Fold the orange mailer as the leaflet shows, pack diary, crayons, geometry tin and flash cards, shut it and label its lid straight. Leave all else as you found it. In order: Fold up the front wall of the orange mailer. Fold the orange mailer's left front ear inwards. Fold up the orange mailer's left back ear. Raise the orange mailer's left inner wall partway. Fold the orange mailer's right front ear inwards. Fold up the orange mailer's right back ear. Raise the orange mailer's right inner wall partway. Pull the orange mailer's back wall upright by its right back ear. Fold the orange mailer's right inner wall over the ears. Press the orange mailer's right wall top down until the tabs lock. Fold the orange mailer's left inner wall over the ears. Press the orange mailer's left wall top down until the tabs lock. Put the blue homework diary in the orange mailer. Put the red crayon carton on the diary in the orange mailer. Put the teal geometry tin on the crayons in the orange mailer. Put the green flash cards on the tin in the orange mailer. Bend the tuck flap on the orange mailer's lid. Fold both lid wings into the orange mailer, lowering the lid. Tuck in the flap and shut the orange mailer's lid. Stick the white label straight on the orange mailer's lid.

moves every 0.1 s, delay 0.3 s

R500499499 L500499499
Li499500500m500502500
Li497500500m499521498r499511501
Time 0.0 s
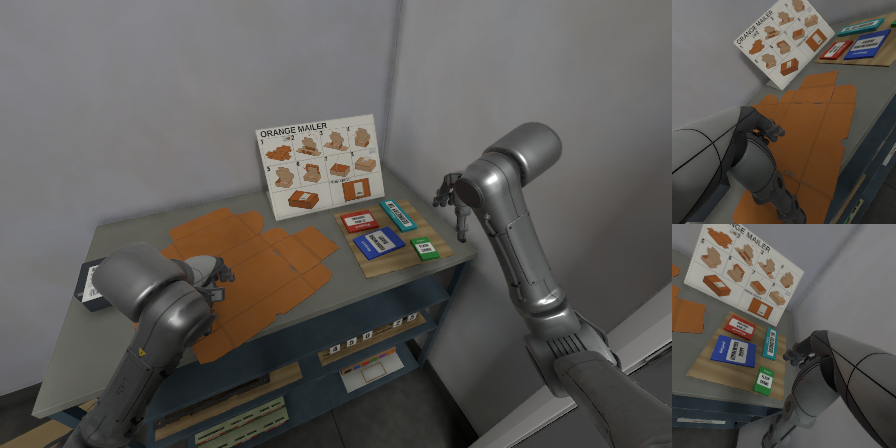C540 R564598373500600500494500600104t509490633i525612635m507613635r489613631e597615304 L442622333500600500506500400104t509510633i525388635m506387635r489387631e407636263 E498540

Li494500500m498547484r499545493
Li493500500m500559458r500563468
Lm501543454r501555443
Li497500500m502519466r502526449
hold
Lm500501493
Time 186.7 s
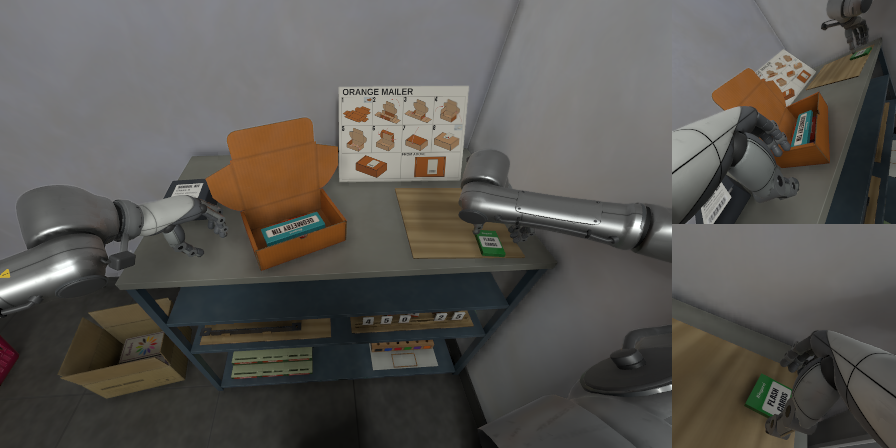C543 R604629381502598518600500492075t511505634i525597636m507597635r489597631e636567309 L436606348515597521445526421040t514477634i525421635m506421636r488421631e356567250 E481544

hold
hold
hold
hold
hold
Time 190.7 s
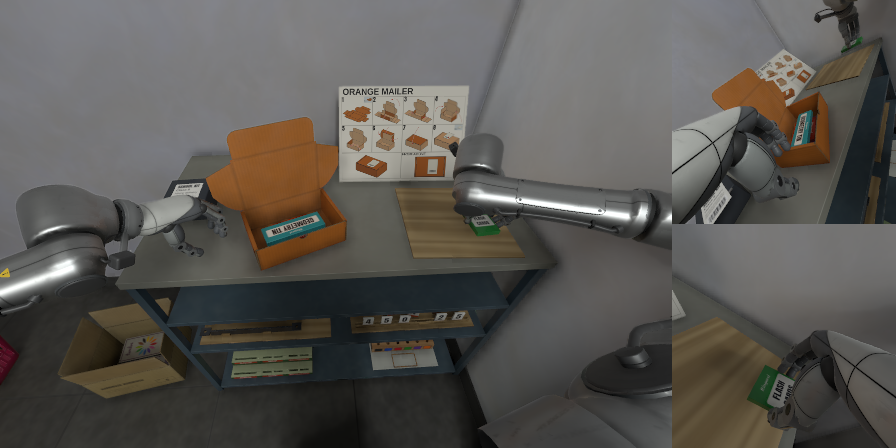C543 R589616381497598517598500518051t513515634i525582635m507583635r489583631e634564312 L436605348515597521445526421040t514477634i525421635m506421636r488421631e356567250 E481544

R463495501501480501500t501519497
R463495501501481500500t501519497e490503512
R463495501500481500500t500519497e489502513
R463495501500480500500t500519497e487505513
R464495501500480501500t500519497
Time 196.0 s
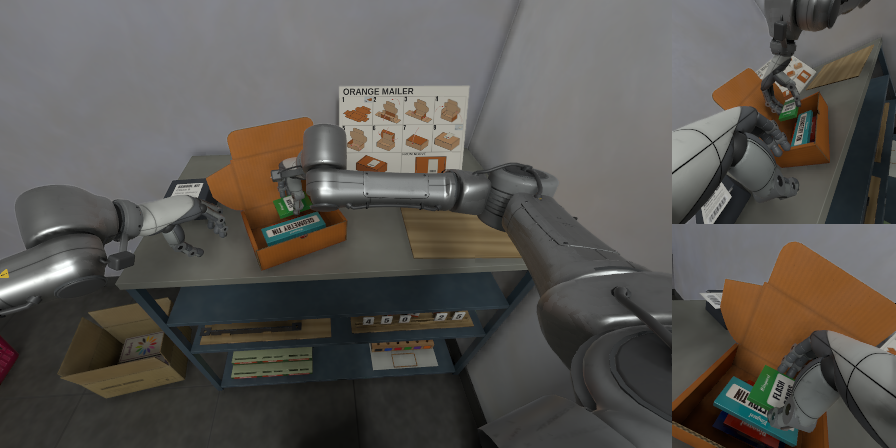C543 R473606385484599504456489589051t513515634i525582635m507583635r489583631e580575347 L436605348515597522445526421040t514477634i525421635m506421636r488421631e357567250 E481544

R501446504508500499500t498519497
R497448511508501500500t498519497e492470506
R492454523508501500500t498519497
R488460532507501500500t498519497
R485467538507500500500t498519497
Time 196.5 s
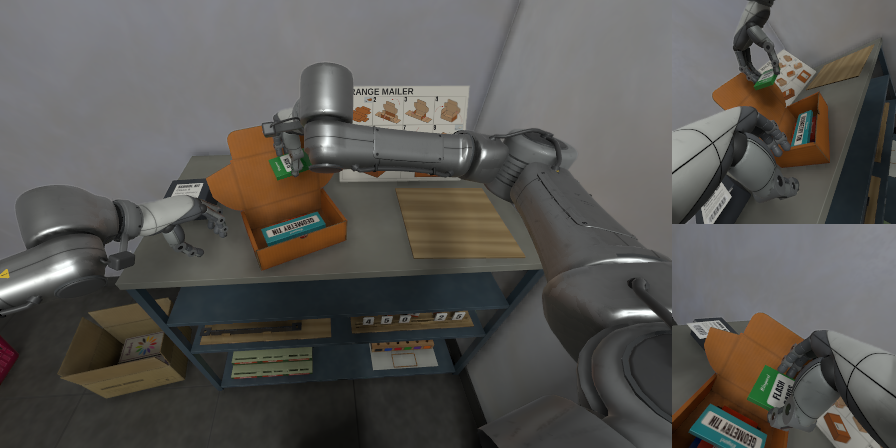C543 R474578386484597518456477587051t513515634i525582635m507583635r489583631e580562350 L436606348515597522445526421040t514477634i525421635m506421636r488421631e357567250 E481544

R484470539507500500500t498519497
R489480527t498519497
R495491511503500501500t498519497
Rt498519497i499490499
Rt498519497r500497499
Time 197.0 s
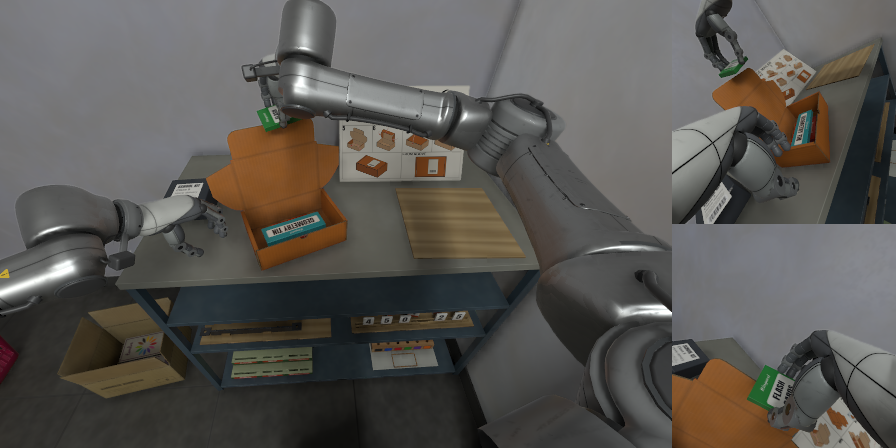C543 R467559403485594529457467584051t513515634i525582635m507583635r489583631e571550353 L436606348515597521445526421040t514477634i525421635m506421636r488421631e357567250 E481544

Rt498519497
Rt498519497
Rt498519497r500498500
R501500499t498519497
Rt498519497
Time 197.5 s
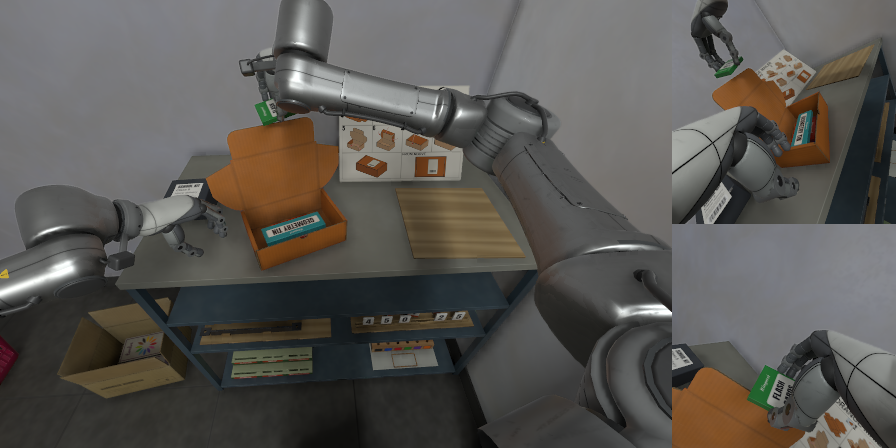C543 R466558405484594531457465583051t513515634i525582636m507583635r489583631e569550353 L436605347515597522445526421040t514477634i525421635m506421636r488421631e357567250 E481544

Rt498519497
Rt498519497
Rt497519497
R503504492499500500500t497519497
R510514477497500500500t497519497
R515524464495500500500t497519497e519512496
R518529459493500500500t497519497e521513495
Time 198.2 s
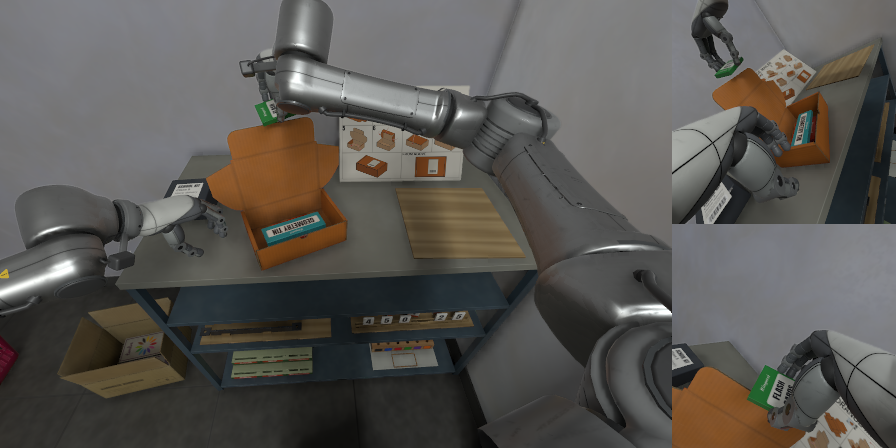C543 R467558405484594531457465583051t513515634i525582636m507583635r489583631e569550353 L436605347515597522445526421040t514477634i525421635m506421636r488421631e357567250 E481544

R515534462492499500500t497519497
R510542471490499499500t497519497
R505549481489499499500t497519497
R500552492489499500500t497519497
R497553500490499500500t497519497e499526496
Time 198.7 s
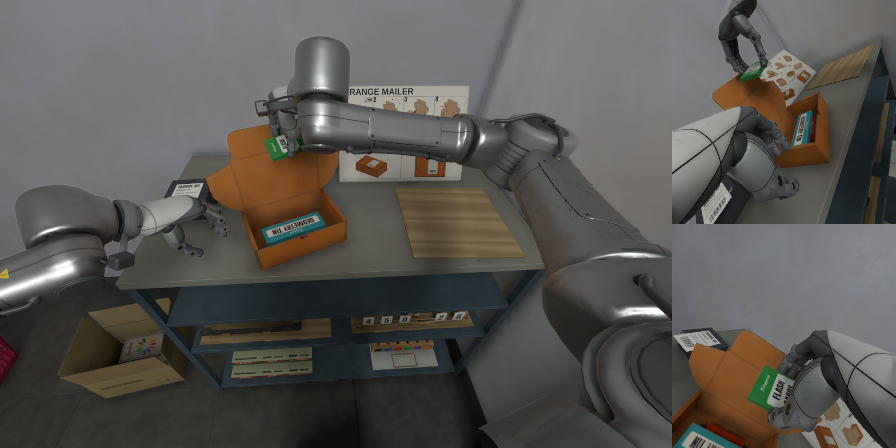C543 R473573388484596521457474586051t513515634i525582636m507583635r489583631e578556351 L436605348515597522445526421040t514477634i525421635m506421636r488421631e357567250 E481544

R495553504490499500500t497519497e496525496
R495553504490499500500t497519497e494525496
R495553504490499500500t497519497e493526495
R496552504492500500500t497519497e492525495
R498547502t497519497
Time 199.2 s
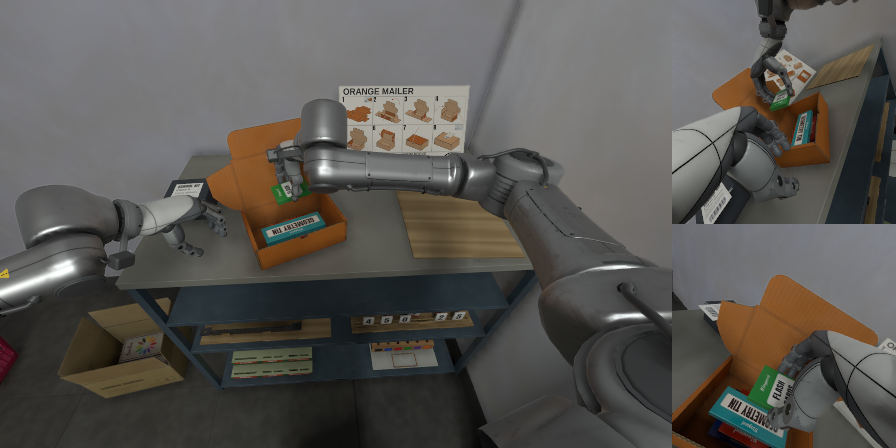C543 R472601385485599502455491589051t513515634i525582636m507583635r489583631e579570349 L436606348515597522445526421040t514477634i525421635m506421636r488421631e357567250 E481544

R500539500499500501500t497519497i500489498
R500526499t497519497
R501514499t497519497
R501505499t497519497i499490498
Rt497519497
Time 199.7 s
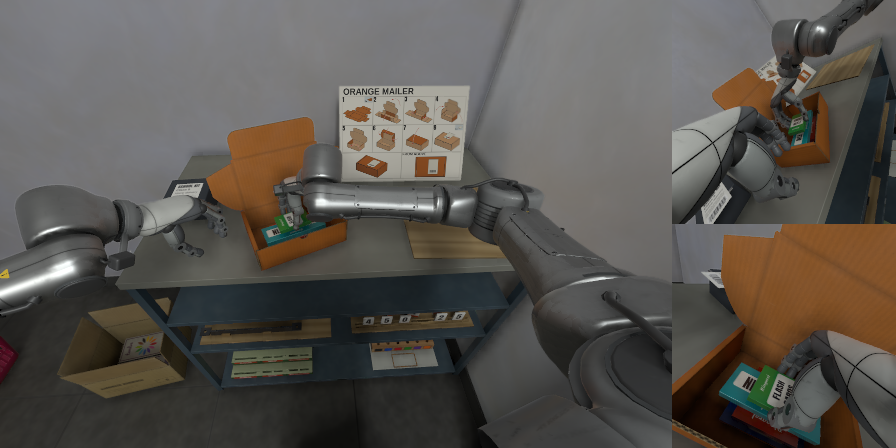C543 R471625386485599492454500589051t513515634i525582636m507583635r489583631e577582346 L436606347515597521445526421040t514477634i525421635m506421636r488421631e357567250 E481544

Rt497519497
Rt497519497
Rt498511498i499494499m500497499r500498500
Rt500502500i500499500m500499500r500499500
Rt500499500i500501500m500501500r500501500
hold
Ri500501500m500501500r500502500
Rt500499500i500501500m500501500r500502500
Rt499496500i500504500m500504500r500504500
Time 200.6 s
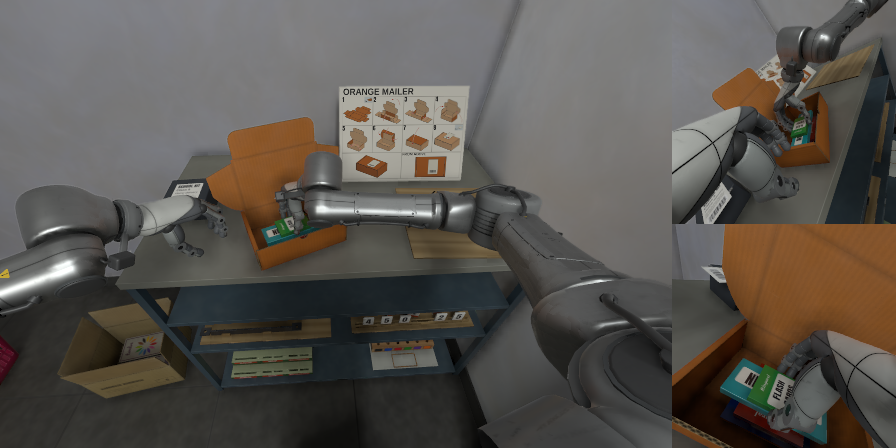C543 R471627386484598493454499589054t512513634i526583636m507584635r489584631e577585345 L436606348515597522445526421040t514477634i525421635m506421636r488421631e357567250 E481544

Rt499493500i500510500m500508500r500508500
Rm500508500r500508500
Rt500498500i499506500
Rt500501500i499501500
hold
hold
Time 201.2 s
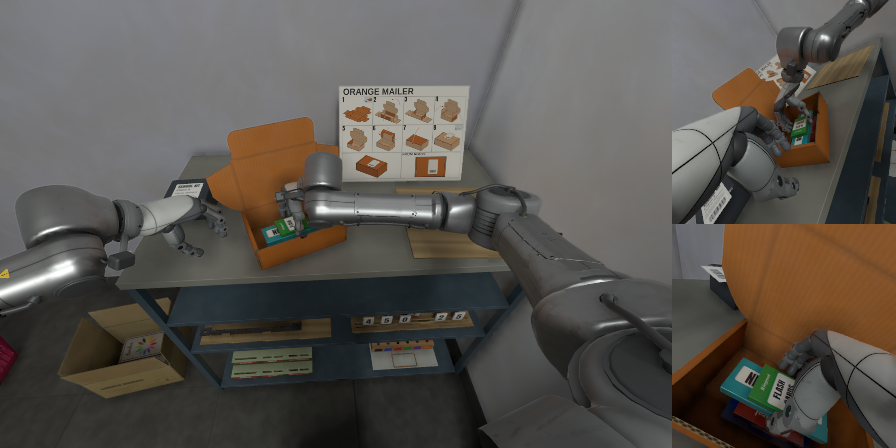C543 R471628386484598492454500589068t512507634i526592636m507591635r489592631e577585345 L436606348515597522445526421040t514477634i525421635m506421636r488421631e357567250 E481544

hold
R500496499
R500492499
R501483499
R501468499
R501454498501500500500e499474509
R503448497504500500500e501471509
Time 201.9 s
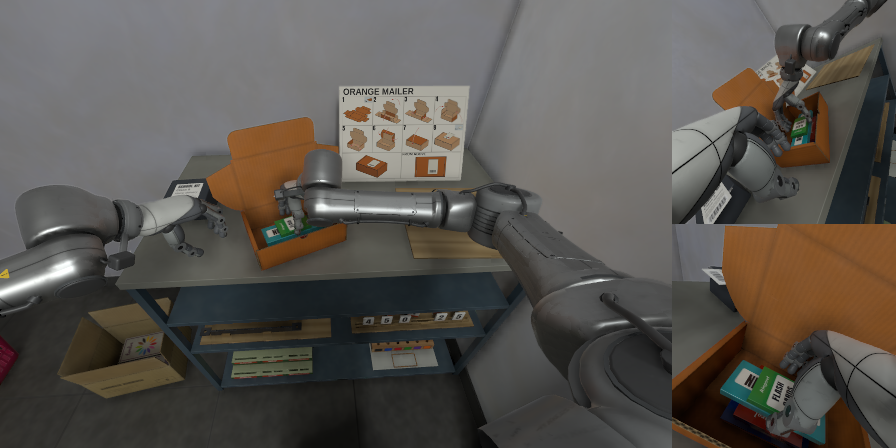C543 R471626386484598492454500589069t512508634i525593636m507593635r489594631e577584345 L436606348515597522445526421040t514477634i525421635m506421636r488421631e357567250 E481544

R505447495506500499500e503472507
R507447493509501499500e504476505
R507446494510501500500e505475504
R507447494511501500500e503475504
R505446499511501500500e501474504
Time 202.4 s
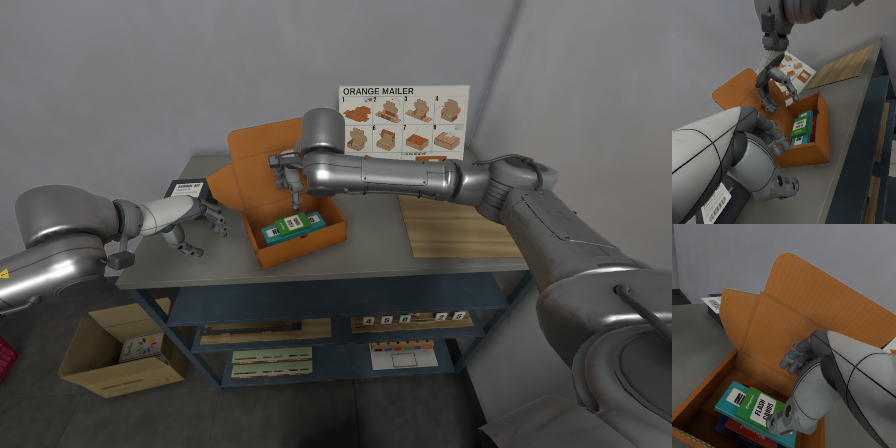C543 R472602385485599499455494589069t512508634i525593636m507593635r489594631e579573348 L436605348515597522445526421040t514477634i525421635m506421636r488421631e357567250 E481544

R501449507511501500500
R496452517510500499500
R490460527508500499500
R486465535508501500500
R484469538507501501500
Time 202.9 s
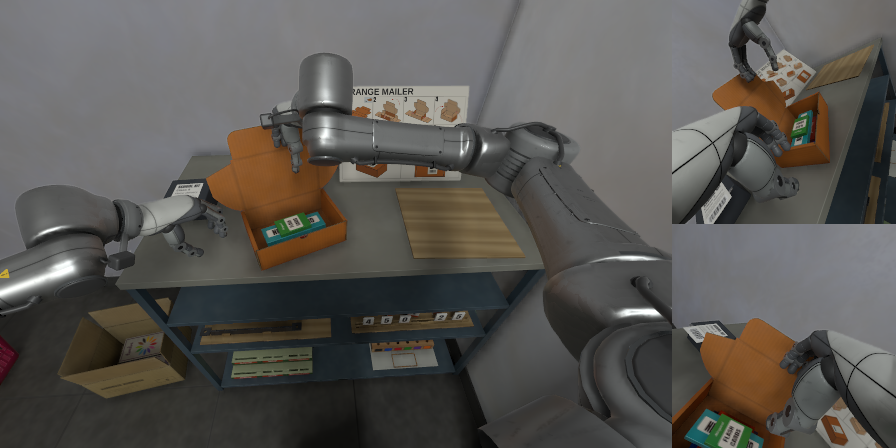C543 R474575387484597519457476587069t512508634i525593636m507593635r489594631e579559351 L436605348515597522445526421040t514477634i525421635m506421636r488421631e357567250 E481544

R486475533506500500500e479488504
R492485519504500500500e487492502
Re495498501
hold
hold
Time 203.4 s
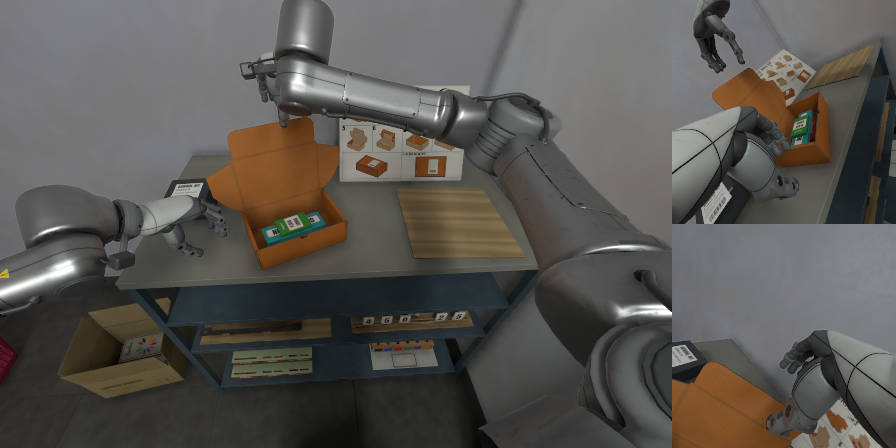C543 R467559404485594530457467584069t512508634i525593636m507593635r489594631e570550353 L436605347515597521445526421040t514477634i525421635m506421636r488421631e357567250 E481544

R502506500500500501500t500503500i500498500m499497500r500497500 L508503507501505499500t501497500i500502500m500503500r500502500
R503514500t501506500i500495500m499494500r500494500 L516509514502509498500t501495500i500504500m500505500r500504500
R504519500t502509500i500492500m500491500r500491500 L520511518502511498500i500504500
R504517500t502511500i500490500m500489500r500489500 L521510518502511498500t500496499i500502500m500502499r500503500
R503514499t502511500i500489500m500489500r500489500 L520510518503511498500t501487497i499507499m500504499
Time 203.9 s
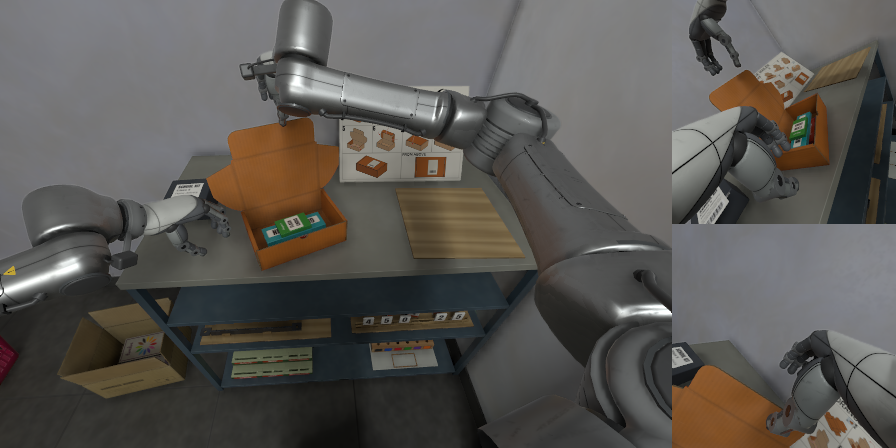C543 R467560405484594531457466584066t512509634i525592636m507592635r489593631e569550354 L438607350517596522442527423037t514476634i525422635m506422636r488421631e357567251 E481544

R501510498t502510500i500489500m500490500r500489500 L519511517503510498500t500500499i500501500m500501500
R500509498t501507500i500494500m500495500r500495500 L518514516502510498500t499503500
R500509498t500502500i500495500m500496500r500496500 L517517514502509498500
R501508499t500499500i500498500m500499500 L511521509502506499500m500499500e511503516
R501507499t500503499i500495499m500497499r500499500 L505523504t500501501e508508509
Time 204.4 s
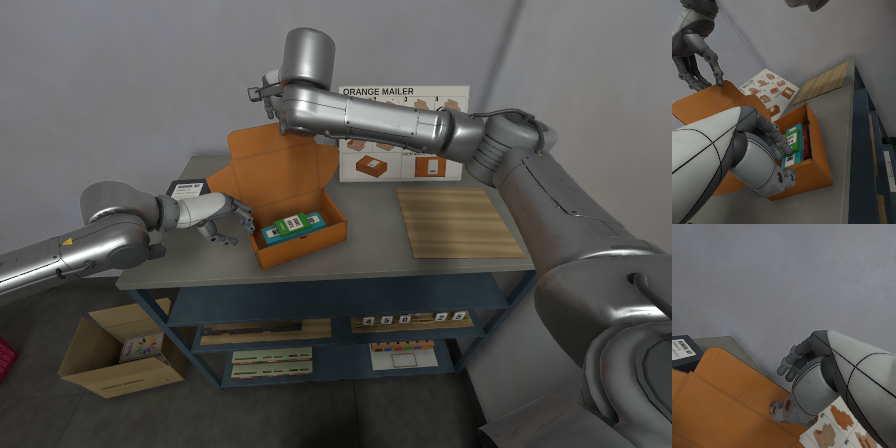C543 R468568405484594531457466584036t514525634i525577636m506576636r489576631e571555353 L448613359524595521429532437024t516467633i524428635m506427635r488425631e363568263 E481544

R500507498t500501500i500499500m500499500 L502522500e506510505
R500508498t500501500i500499500m500499500 L501518498500500500500e504512501
Rt500506499i500497499m500499499 L500510498
Rt500501500i500501500m500501500
hold
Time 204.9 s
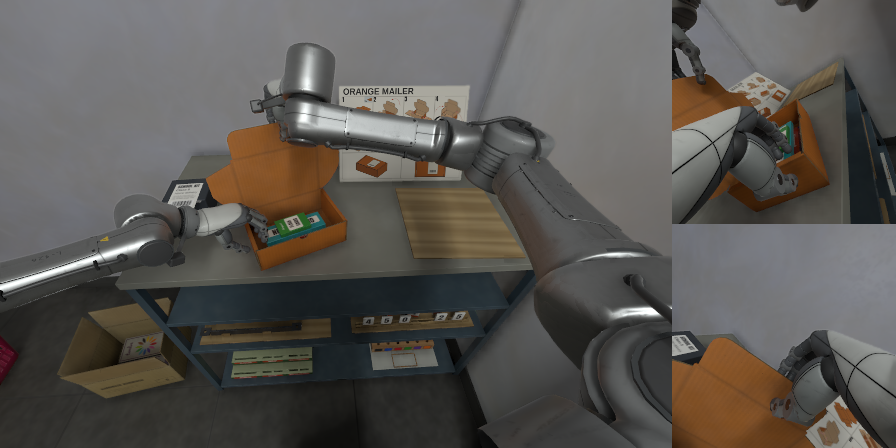C543 R467573405484594531457466584029t515527634i525572635m506573635r489574631e571558352 L452624363527594521425534443030t515473634i525426635m506426635r488425631e368571269 E481544

hold
hold
hold
R500498499
hold
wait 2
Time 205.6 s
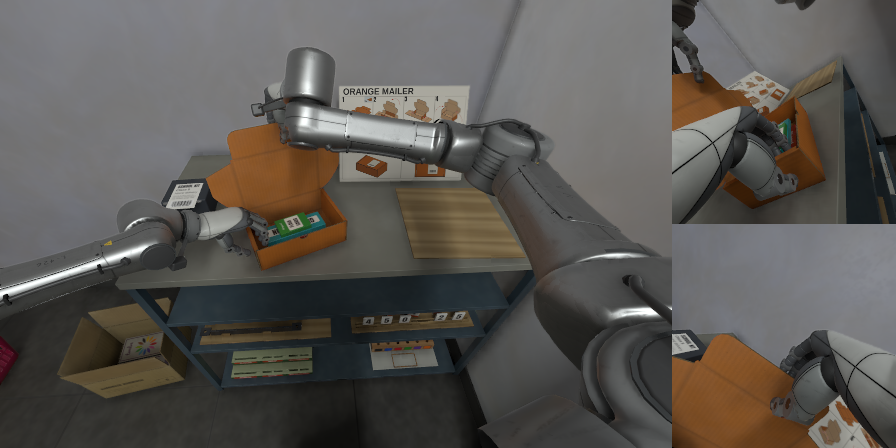C543 R468574405484594531457466584029t515528634i525573636m506574635r489574631e571559352 L452626363527594521425534443030t515473634i525426635m506426635r488425631e368572269 E481544

Rt500502501i500496500m500497500r500496500 Lt501496500i500503500m500503500r500502500
Rt500503501i500495500m500495500r500495500 Lt501494500i500504500m500505500r500504500
Rt501504500i500494500m500495500r500495500 Li500504500
Rt501505500i500494500m500495500r500495500 Lt501495500i500504500m500505500r500504500
Rt501505500i500494500m500495500r500495500 Lt501496500i500504500m500505500r500504500
Rt501504500i500494500m500495500r500495500 Lt501496500i500504500m500505500r500504500
Rt501505500i500494500m500495500r500495500 Lt501496500i500504500m500505500r500504500
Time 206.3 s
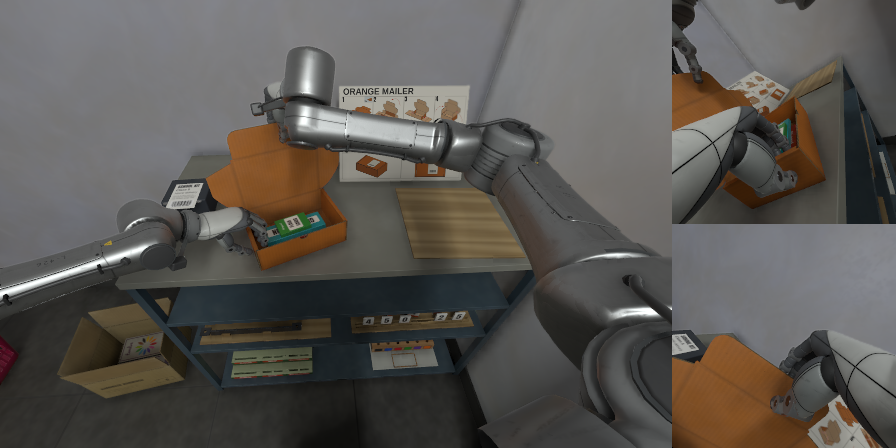C543 R467573405484594531457466584022t515531635i525569636m506570635r489570631e571559352 L452626363527594521425534443021t516468634i525430635m506430635r488429631e368572269 E481544

Rt501505500i500494500m500495500r500495500 Lt500500499i500504500m500505500r500499500
Rt501505500i500494500m500495500r500495500 Lt500501500i500504500m500505500
Rt501505500i500495500m500495500r500494500 L501500499i500505500m500500499
Rt501505500i500496499m500495500r500495500 Li500505500m500499499
Rt501506498i499495498m500499499r500494500 Li500505500
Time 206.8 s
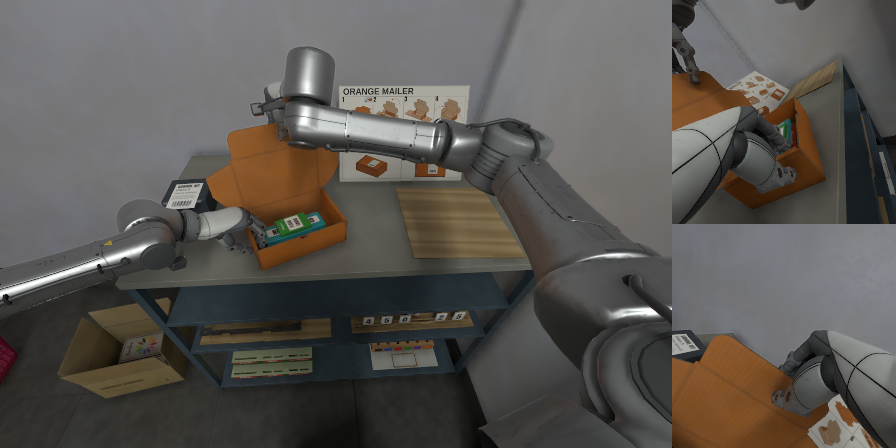C543 R467573405484594531457466584007t516538634i525560636m506562635r489562632e571559352 L452626363527594521425534443012t516464635i525436635m506437636r488432631e368572269 E481544

Rt502517494i498490496m500497498r500497499 Li500505500
Rt503526488i497486493m500495496r500495498 Lt501493498i499503498m500502499
Rt503529487i496484493m500494497r500493497 Lt502482494i498508496m500505498r500501500
Rt503528487i496484493m499493497r500494497 Lt503473490i497513494m500507497r500503499
R502499495502500501500t503528488 Lt503473489i497515493m500508497
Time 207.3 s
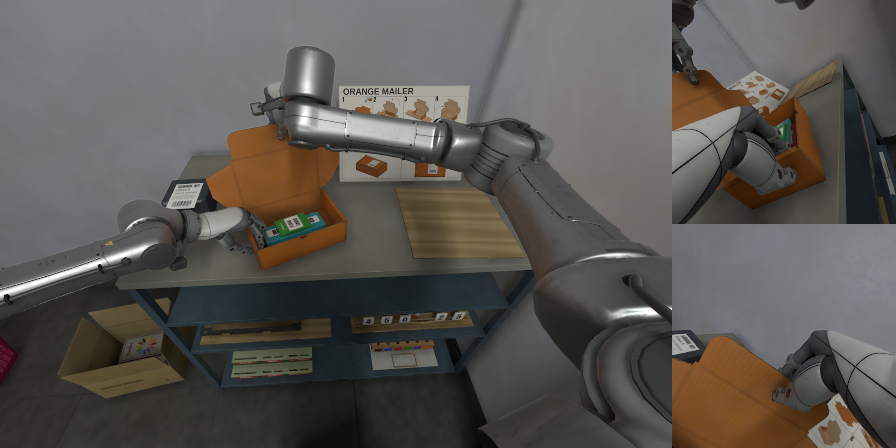C543 R467573405484594531457466584000t517540635i525556636m506557635r489557633e571559352 L452626363527594521425534443010t516465635i525441636m506436635r488431631e368573269 E481544

R504499490503500502500t503528488r500493497 Lt502474489r500503499
R507500486504500502500t503528488m500494497r500494497 Lt502475490i497516493
R508501485505500502500t503528487e511506497 Lt502475490i498516493
R506502488507500504500t503528487 Lt502475490
R503504493512500506500t503528487 Lt502475490
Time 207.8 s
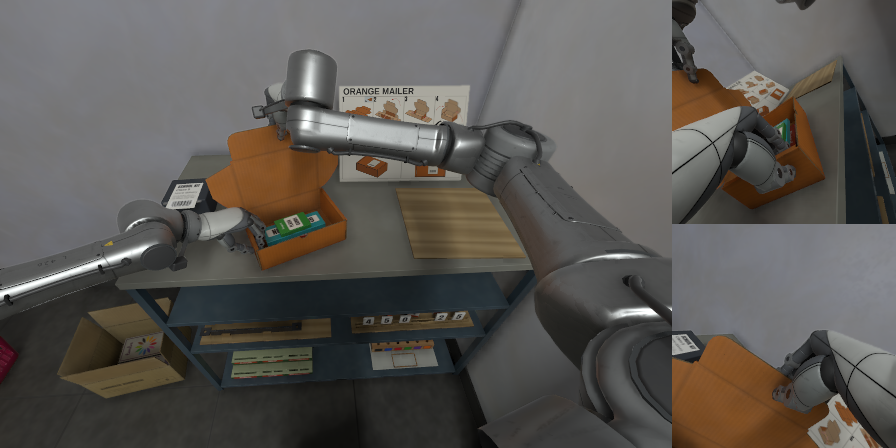C543 R468573403483593532457464583000t517541634i528554635m506556635r488557632e573560352 L452626363527594521425534443005t517461634i524441635m507438635r488432631e368573269 E481544

R500507502516500508500t503528487i493485493 Lt502475489m499508496
R495511511518500509500t503528488 Lt502475489
R492517518516501508500t503528488i494484493 Lt502475490
R491524521514501507500t503527488e492535492 Lt501476490
R491530521512500506500t503527488r501494497 Lt501476490
